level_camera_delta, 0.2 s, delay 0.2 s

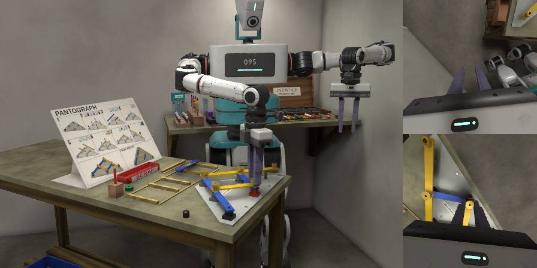R 158 375 1032, 0 100 0, 30 0 -95, 24. L 522 267 1242, 0 100 0, -94 0 33, 31. Base. Camera 435, 0 22 98, 100 2 0

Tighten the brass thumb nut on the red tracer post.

R500499500499602499489 L500500500 B500500500
